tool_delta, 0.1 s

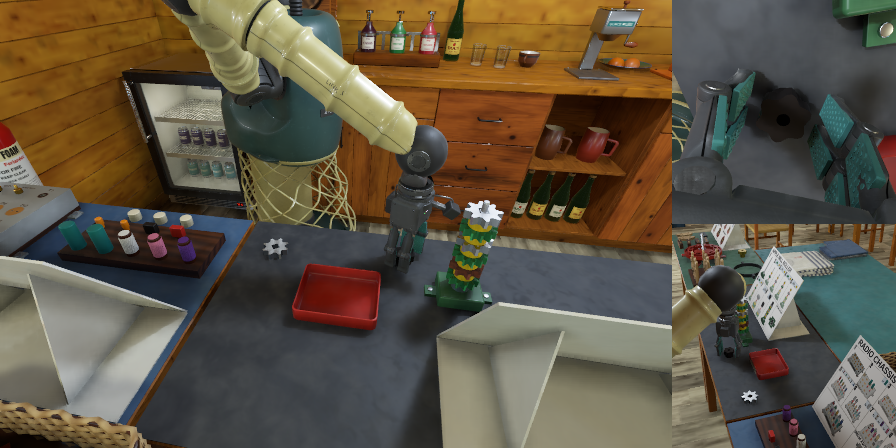R 147 474 534, 1 100 1, -57 1 -82, 60. Camera 500, 0 60 80, 100 0 0

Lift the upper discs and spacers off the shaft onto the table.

R500500494
